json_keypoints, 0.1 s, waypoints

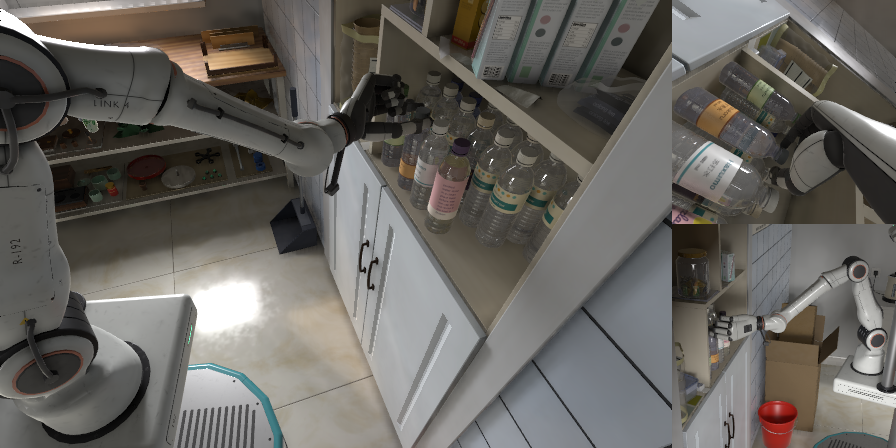R 690 426 197, 100 5 -4, -5 100 0, 22, tips 21 36 176, 22 98 178, 9 62 104, -14 59 91, -31 57 82. Base. Camera 440 -268 613, 7 68 -73, 100 -10 1
{"arm": {"points": [570.6, 419.7, 202.7, 691.5, 405.0, 197.4, 689.2, 447.2, 197.5], "thumb": [21.4, 36.2, 176.4], "index": [21.6, 97.9, 177.8], "middle": [9.2, 61.7, 104.0], "ring": [-13.9, 58.8, 90.9], "little": [-31.1, 56.9, 82.1]}, "base": [0.0, 0.0, 0.000]}

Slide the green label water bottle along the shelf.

{"arm": {"points": [570.4, 418.0, 201.9, 691.5, 404.9, 196.4, 688.6, 447.5, 196.5], "thumb": [20.8, 36.4, 176.4], "index": [21.2, 97.6, 177.9], "middle": [9.2, 61.5, 105.6], "ring": [-13.9, 57.6, 93.5], "little": [-30.0, 56.6, 83.8]}, "base": [0.6, 0.0, 0.000]}
